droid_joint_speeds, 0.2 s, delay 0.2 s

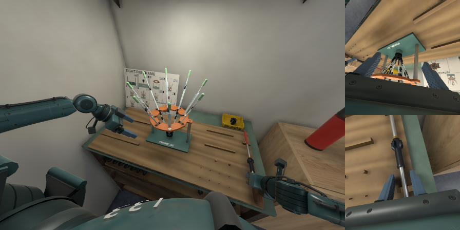R joints 72 60 -114 123 18 -58 -88, 426 -242 792, 58 0 -81, 1 -100 0, 34. L joints 102 93 -114 120 100 -47 -29, 403 328 935, 38 -44 -81, 75 66 0, 96. Torso joints 390. Base. Head 19 40. Camera 110 28 1328, 72 25 -64, 33 -95 0

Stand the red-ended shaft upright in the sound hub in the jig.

[0.00, 0.00, 0.00, -0.01, 0.00, 0.01, 0.00, 1.00, 0.00, 0.00, 0.00, 0.00, 0.00, 0.00, 0.00, 0.13, 0.000, 0.000, 0.000, 0.00, 0.00, 0.00]
